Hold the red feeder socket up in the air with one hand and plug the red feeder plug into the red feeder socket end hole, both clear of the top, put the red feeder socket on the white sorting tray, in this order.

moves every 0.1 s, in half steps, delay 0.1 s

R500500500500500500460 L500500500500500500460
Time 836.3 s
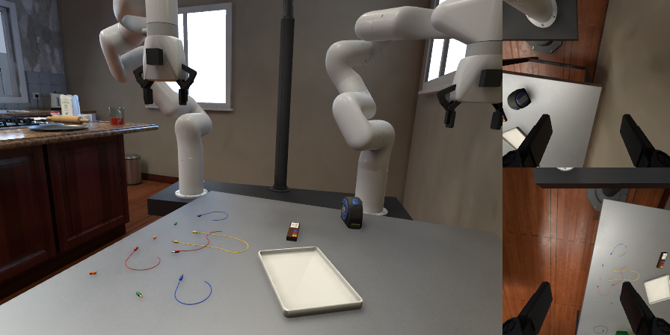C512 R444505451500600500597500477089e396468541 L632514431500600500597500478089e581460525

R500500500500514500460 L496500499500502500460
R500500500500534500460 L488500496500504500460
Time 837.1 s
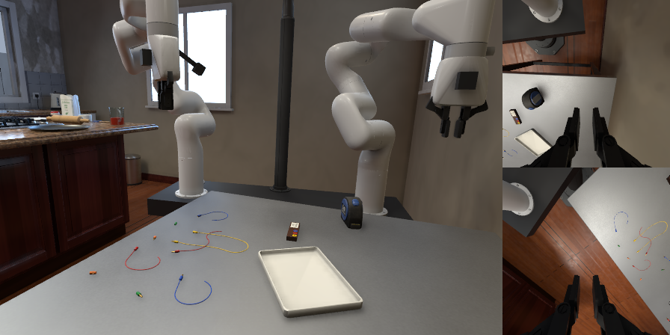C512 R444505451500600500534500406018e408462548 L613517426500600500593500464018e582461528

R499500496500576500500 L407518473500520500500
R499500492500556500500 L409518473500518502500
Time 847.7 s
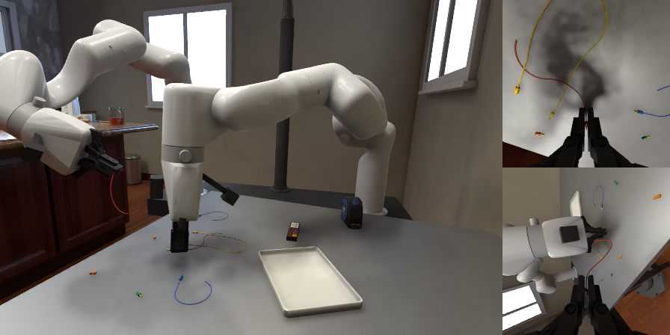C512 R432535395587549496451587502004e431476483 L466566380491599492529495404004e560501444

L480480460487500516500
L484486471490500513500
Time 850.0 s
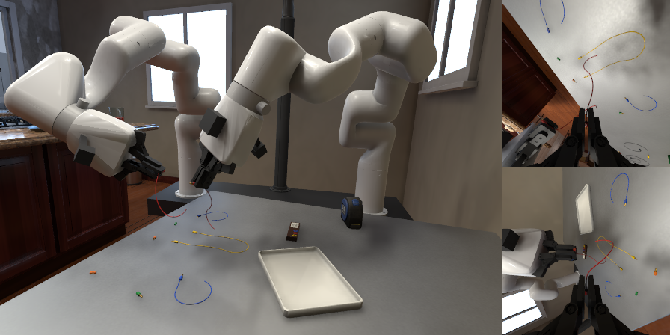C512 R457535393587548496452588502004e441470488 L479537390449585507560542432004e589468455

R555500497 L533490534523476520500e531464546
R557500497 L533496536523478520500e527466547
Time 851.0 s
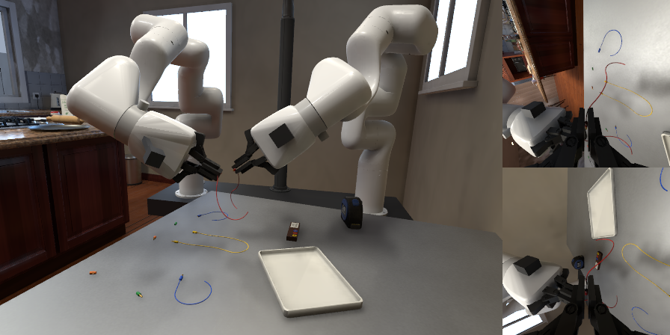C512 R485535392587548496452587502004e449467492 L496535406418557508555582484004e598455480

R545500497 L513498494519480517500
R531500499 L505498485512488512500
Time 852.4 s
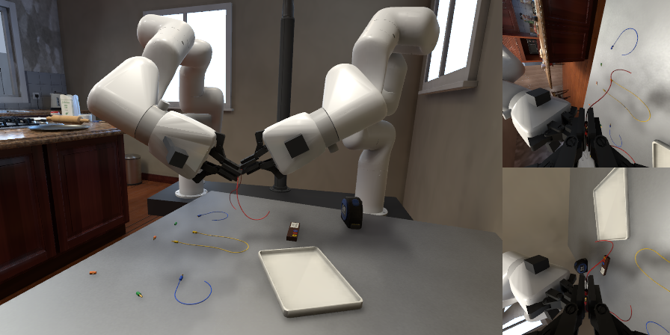C512 R492535391587549496452587502004e451467493 L497534403413548505548588497004e600455478

hold
hold
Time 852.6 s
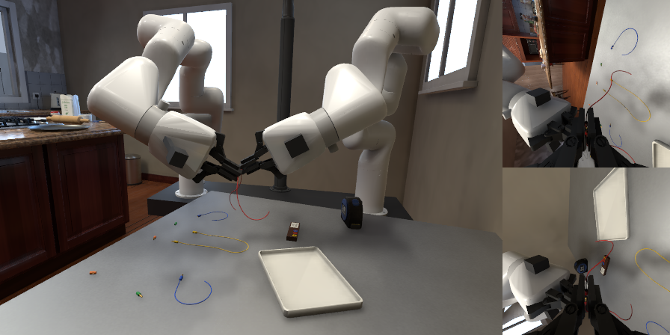C512 R492535391587549496452587502004e451467493 L497534403413548505548588497004e600455478

R500500500502498500500 L500502500498496500500
R502502500504494499500 L498502500496492499500
R502502498508486499500 L496502501494488501500
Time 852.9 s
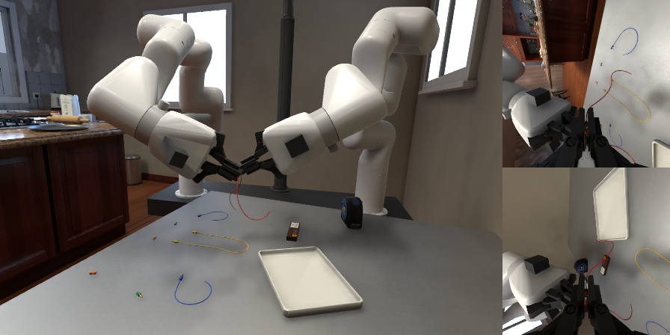C512 R492535391587549497451587503004e451467492 L498535403413549503548587497004e599455479

R503502496512480500500 L498502502492486501500
R502502498510482500500 L500504502494490499500
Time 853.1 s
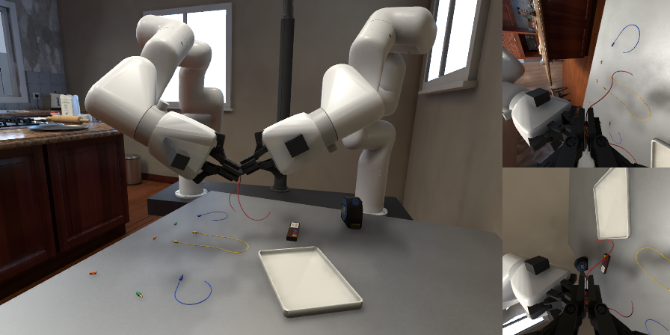C512 R493535391587548503451587503004e450471488 L497535403412548498548588497004e598454482

R500502500506488499500 L500502500498494500500
hold
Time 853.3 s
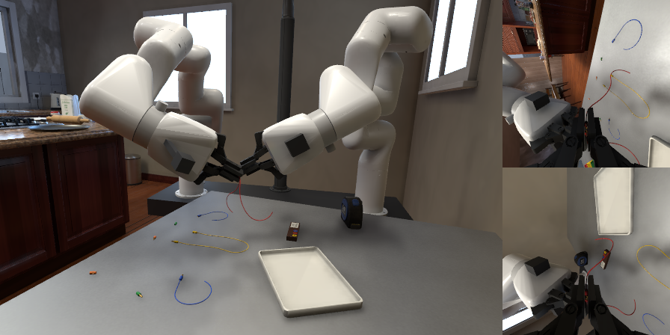C512 R493535391587548511451587503004e450473485 L497535403413548494549587498004e597454483

L500500500
hold
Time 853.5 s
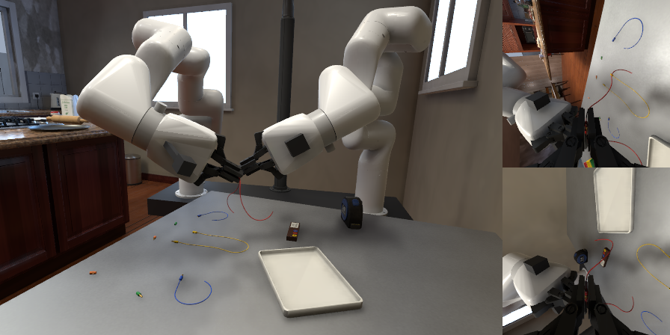C512 R493535391587548511452587503004e450473485 L497535403413548494548587498004e597454483

hold
hold
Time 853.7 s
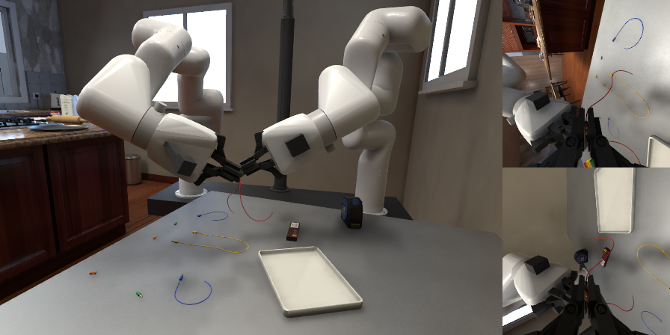C512 R493535391587548511452587503004e450473485 L497535403413548494548587498004e597454483

hold
hold
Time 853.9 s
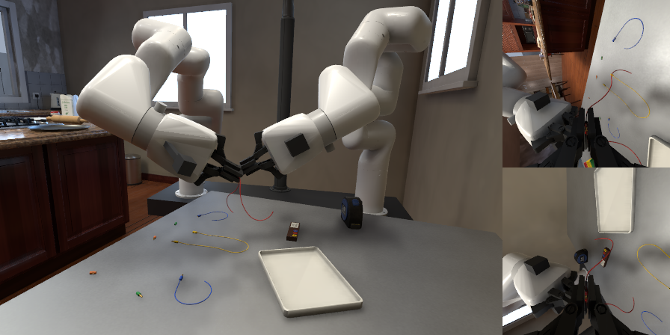C512 R493535391587548511452587503004e450473485 L497535403413548494548587498004e597454483

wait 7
L500500498
L501500496
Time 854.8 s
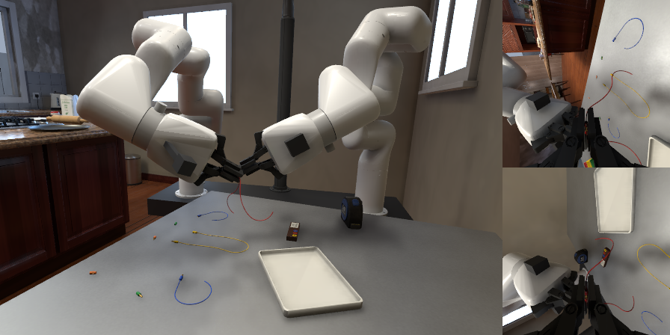C512 R493535391587548511452587503004e450473485 L497535403413548494548587498004e597454483

L499500494
L499500494
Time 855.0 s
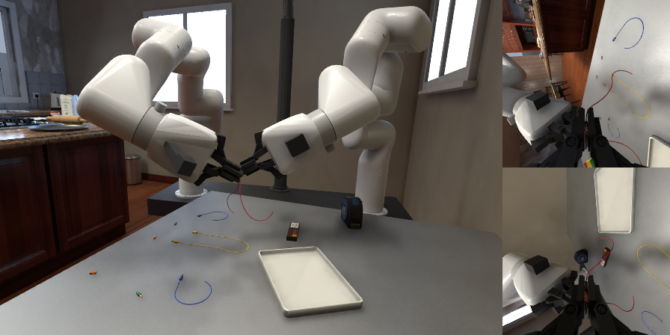C512 R493535391587548511452587503004e450473485 L497535403413548494548587498004e598454482

L499500494
L499500492
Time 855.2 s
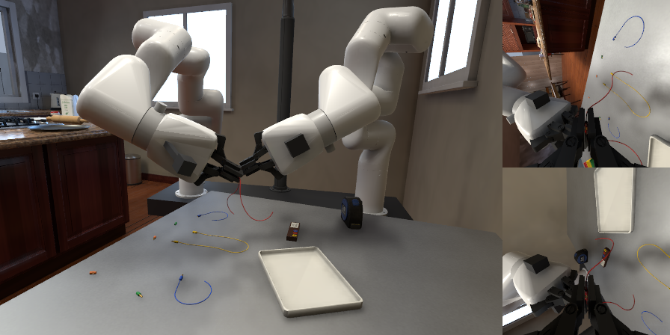C512 R493535391587548511452587503004e450473485 L497535402413548494548587498004e598454481

L500500488
L500500488
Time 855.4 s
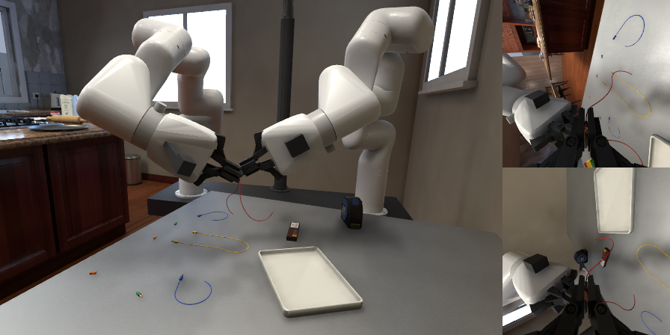C512 R493535391587548511451587503004e450473485 L497535402413548494548587498004e598455480

L502500486
L503500484
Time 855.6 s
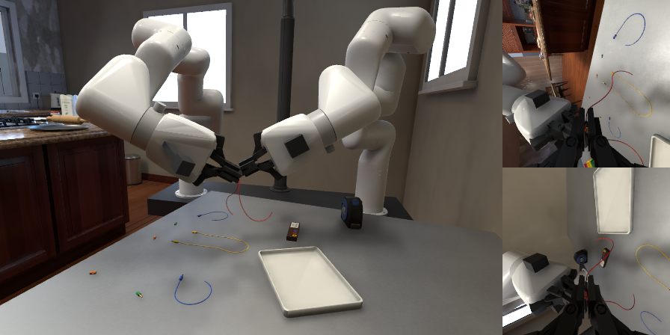C512 R492535390587548510451587503004e450473485 L496535401413548495548588498004e599455479

L503500482
L503500484
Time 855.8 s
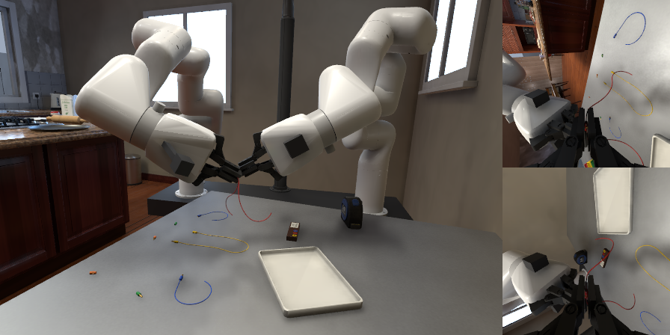C512 R492535390587548510451587503004e450473485 L496535400412548495548588497004e599455478

L505500485
hold
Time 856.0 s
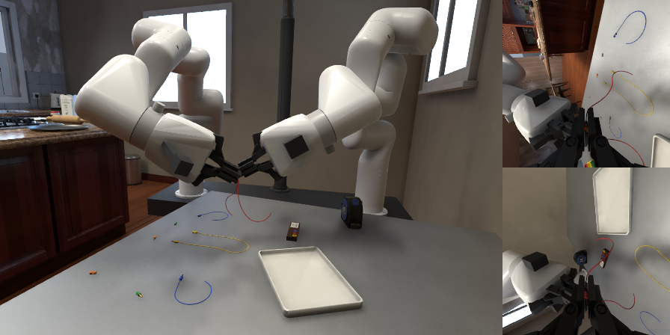C512 R492535390587548510451587503004e450473485 L496535400412548495548588498004e599455477

hold
L503500492
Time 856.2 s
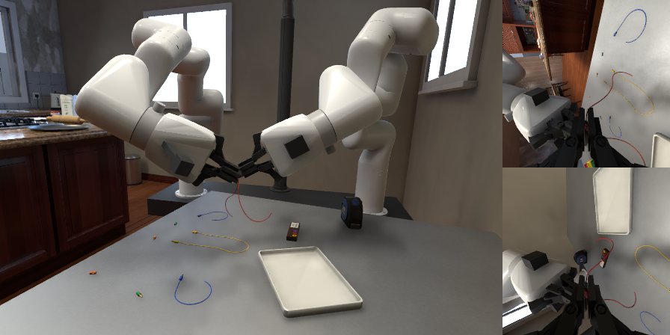C512 R492535390587548510451587503004e450473485 L496535400412548495548588498004e599455477

L505500495
L504500501
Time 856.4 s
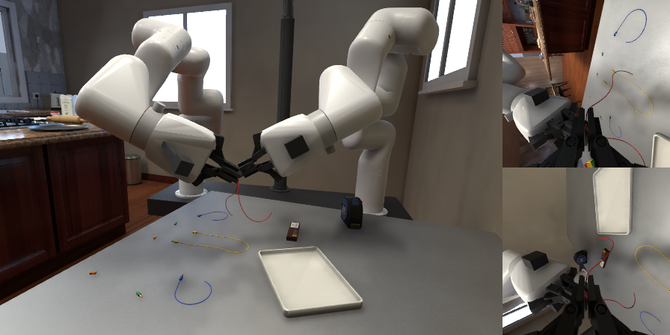C512 R492535390587548510451587503004e450473485 L496535400412548495548588498004e599455478

L505500505
L503500507
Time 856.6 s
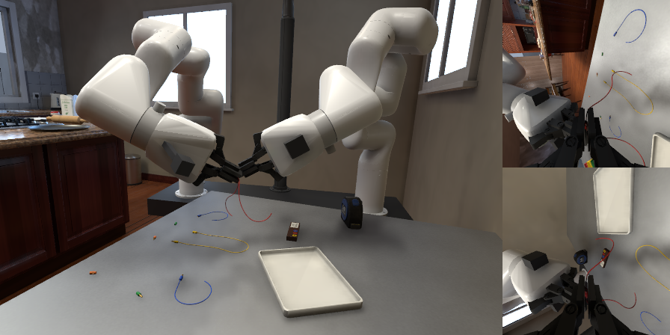C512 R493535391587548511451587503004e450473485 L497535400412548494548588498004e599455479

hold
hold
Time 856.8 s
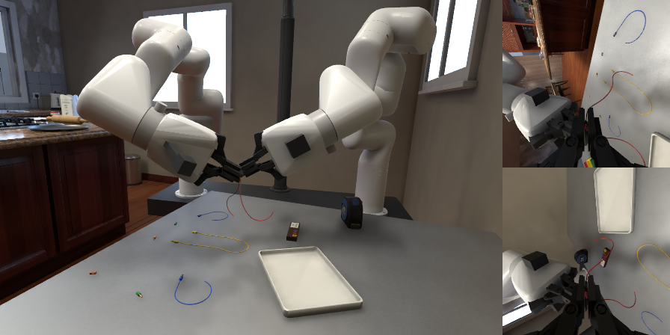C512 R493535391587548511452587503004e450473485 L497535400413548494548588498004e598455480

hold
hold
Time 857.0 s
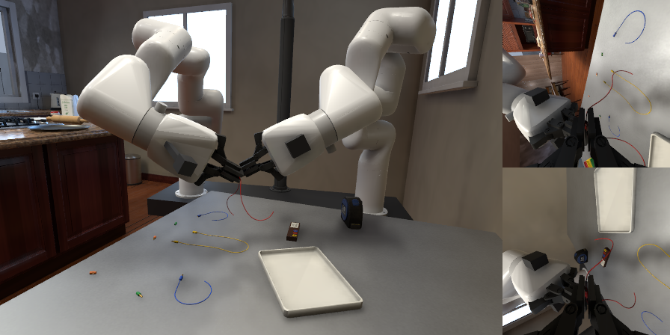C512 R493535391587548511452587503004e450473485 L497535401413548494548588498004e598455480

L499500504
hold
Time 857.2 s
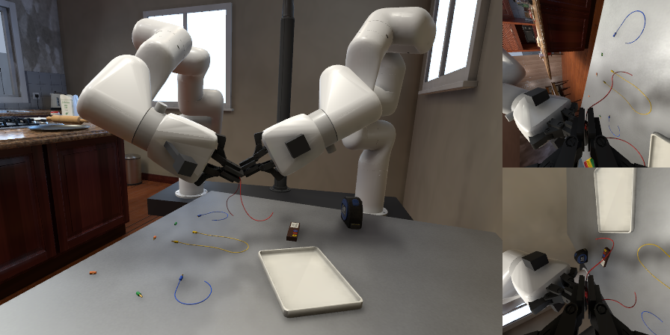C512 R493535391587548512452587503004e450473485 L497535401413548494548588498004e598455480

hold
R498500498500500500500
hold
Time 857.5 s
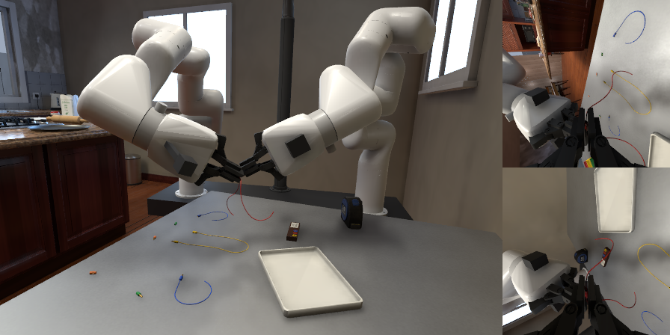C512 R493535391587548512452588503004e450473485 L497535401413548493548587498004e598455480

hold
L499502504500500500520
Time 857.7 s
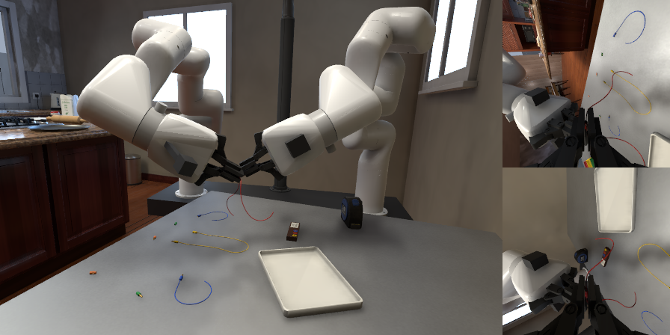C512 R493535391587548512452588503004e450473484 L497535401413548493548587498004e598455480

hold
hold
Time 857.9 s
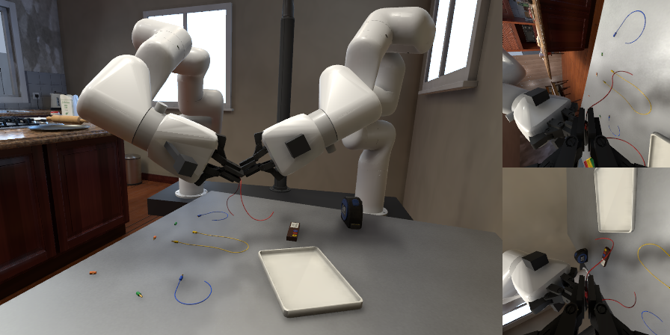C512 R493535391587548512452587503004e450474484 L497536401413548494548587498014e598455480

hold
L500498498
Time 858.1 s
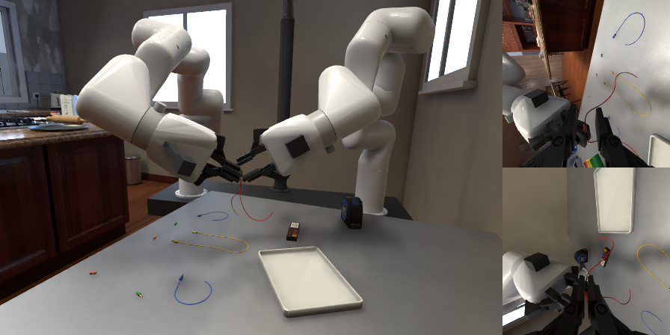C512 R493535391587548512452587503004e450474484 L497535401413548494548587498026e598455480

L508494501
L519488505
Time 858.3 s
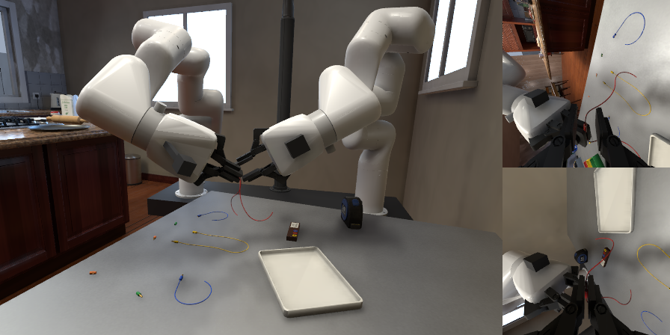C512 R493535391587548512452587503004e450474484 L497535401413548493548587498026e598454481

R502500500 L542478513
R505500497500502502500 L564468518
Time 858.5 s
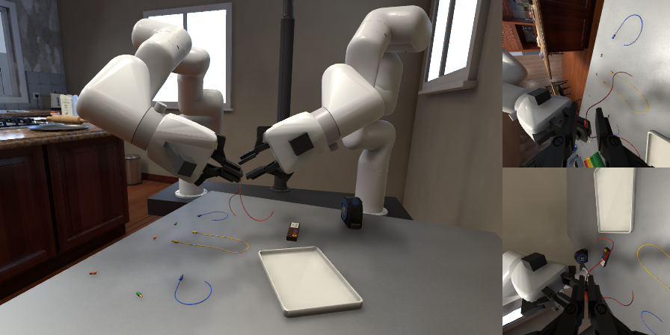C512 R493535391587548512452587503004e450474484 L501533402413548493548587498026e596453487

R514500486501504508500 L582466521
R525500474499508516500 L586470522
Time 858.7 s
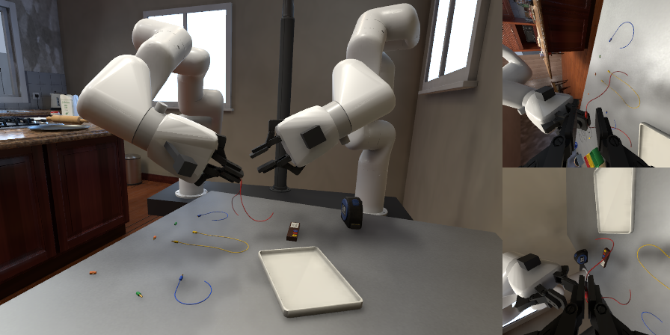C512 R494535390586549511450586504004e451474484 L509529405413548493549587498026e592453498

R539502458498514526500e536504504 L578480519e472508562
R547508447497520532500e546508503 L563488514e479506539
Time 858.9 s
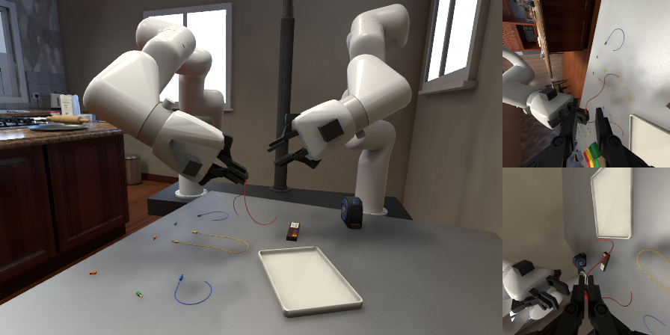C512 R497536386582556507443582506004e454474484 L517527406413548493549587498026e589454506

R556518440496522536500 L538496506
R554534440498522536500 L518498503
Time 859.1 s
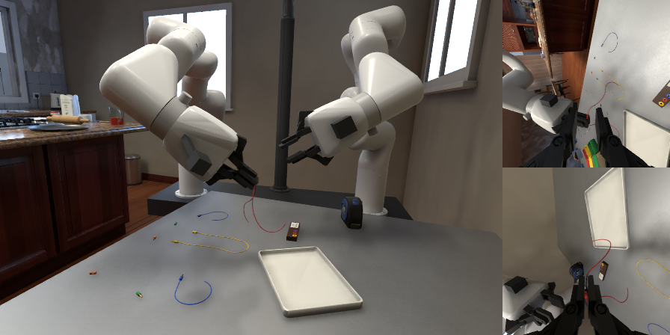C512 R503537380575566501434575510004e458476484 L522526407413548493548587498026e588454508

R554546440496522536500
R554558440496522538500
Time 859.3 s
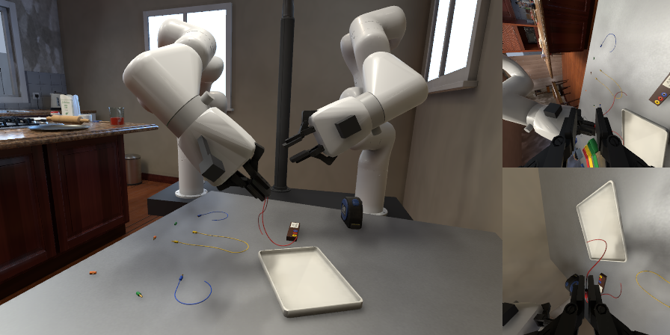C512 R510543372564577495425564515004e463480482 L522526408413548493548587498026e588454508

R556562440496522538500
R553566438496522538500
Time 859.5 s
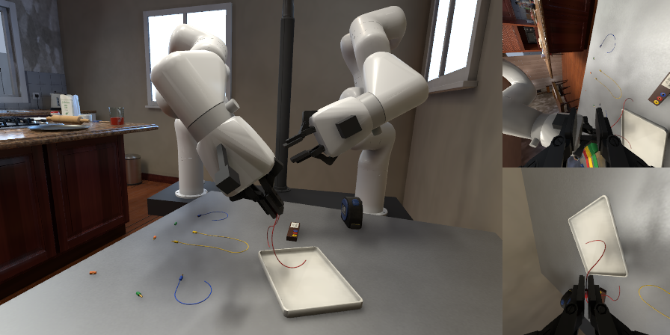C512 R514547368556583491420556520004e468486479 L522526407413548493548587498026e588454508

R545566447496522536500
R533564461496522536500
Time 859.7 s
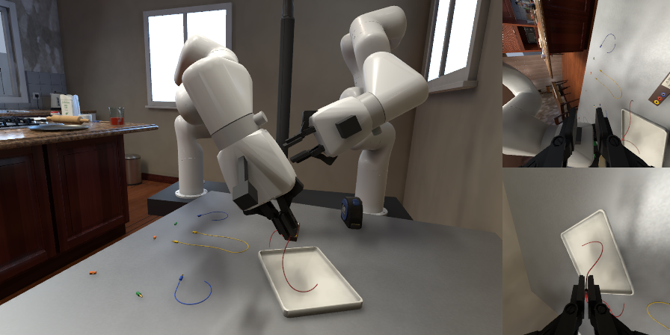C512 R518554362544589487415546525004e472496475 L522526407413548493548587498026e588454508

R518556477497520534500
R508548489495518532500
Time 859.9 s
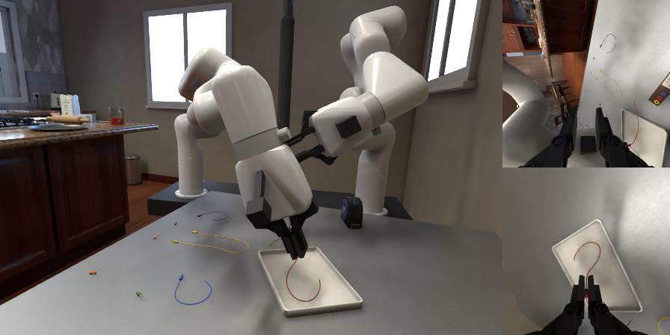C512 R521561359529594483411533532004e475503473 L522526407413548493548587498026e588454508

R499538496496512522500
R500528500498508514500
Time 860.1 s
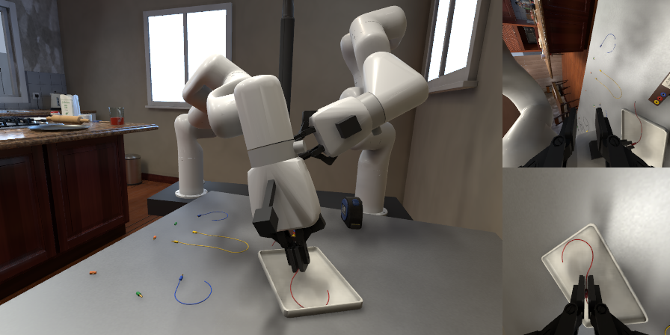C512 R521564359523595481411529535004e477506474 L522526407413548493548587498026e588454508

R494520497
R500516500 L500500500
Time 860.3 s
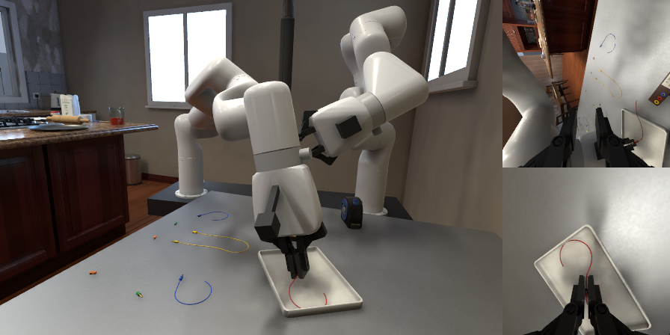C512 R521566359520596480411526537004e478507474 L522526407413548493548587498026e588454508

R500510500
hold
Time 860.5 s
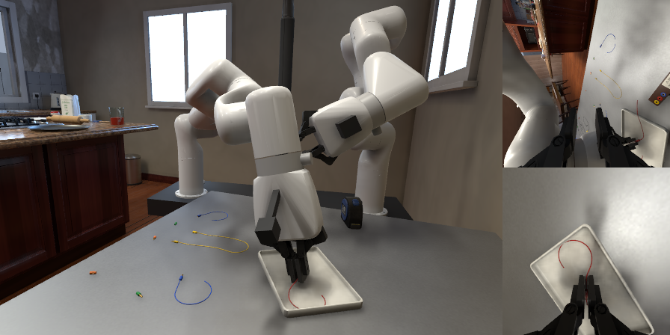C512 R521567359520596480411526536004e478507474 L522526407413548493548587498026e588454508

hold
hold
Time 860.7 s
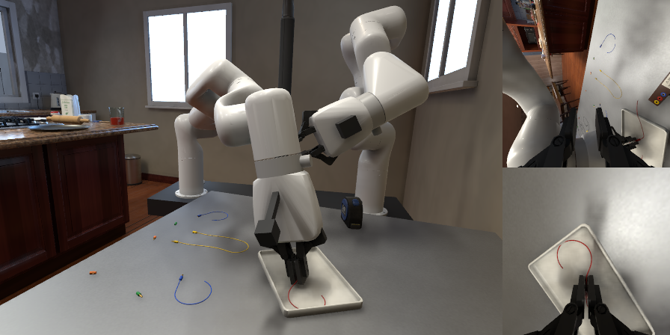C512 R521568359520596480411526536004e478507474 L522526407413548493548587498026e588454508

R500500500
hold
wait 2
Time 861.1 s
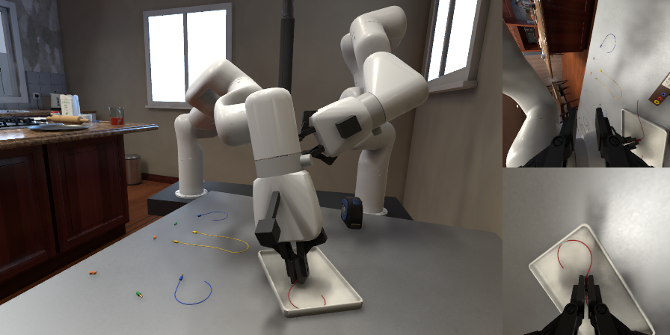C512 R521568359520596480411526536004e478507474 L522526407413548493548587498026e588454508

hold
L500500498
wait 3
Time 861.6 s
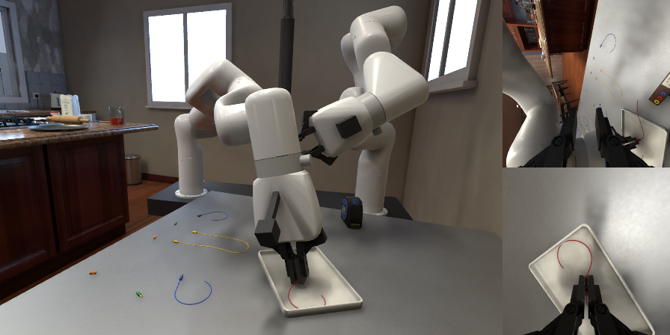C512 R521568359520596480411526536004e478507474 L522526407413548494548587498026e588454508

R500500500500500500510
R500500500500500500508
hold
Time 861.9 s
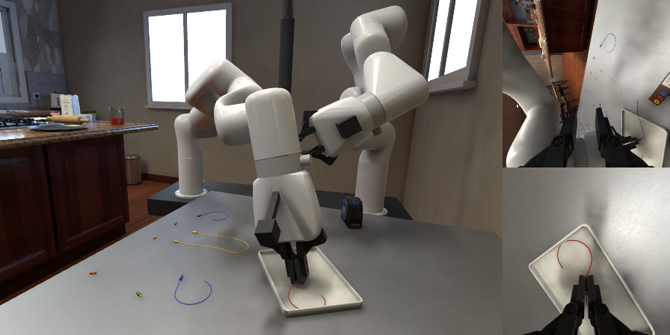C512 R521568359520596480411526536012e478507474 L522526407413548493548587498026e588454508

hold
hold
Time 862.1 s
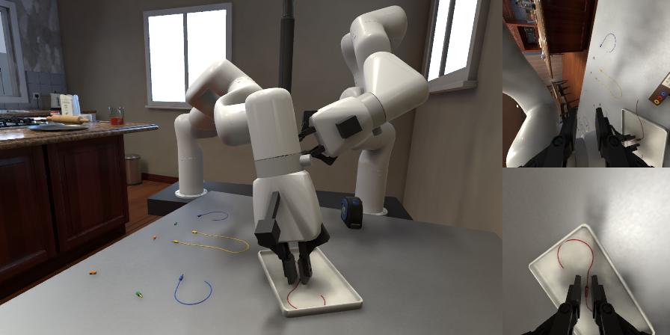C512 R521568359520596480411526536014e478507474 L522526407413548493548587498026e588454508

R500494500
R500486500
